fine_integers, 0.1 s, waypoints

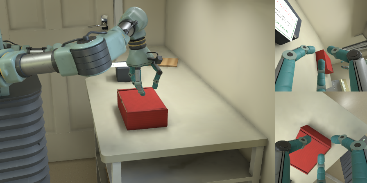R 549 -255 183, 17 -2 -98, -98 12 -17, 51, tips 0 -33 147, 29 17 147, -29 17 146. L 553 313 133, 78 -62 -5, 12 7 99, 32, tips 0 24 147, 21 -12 146, -21 -11 147. Base. Camera 95 -1368 641, 33 87 -37, 93 -36 0
54869,-25451,18299,-19971,22677,-2005,5095,0,-3341,14695,2936,1699,14652,-2865,1658,14637,55281,31332,13329,14369,8120,5876,3183,0,2414,14700,2065,-1181,14637,-2087,-1149,14667,0,0,0

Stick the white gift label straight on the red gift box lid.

54816,-26567,18275,-19800,22857,-2012,5083,0,-3362,14699,2890,1648,14658,-2890,1679,14645,55001,34065,12979,13176,10349,7948,3219,0,2422,14701,2093,-1220,14662,-2117,-1159,14678,19,-32,-6
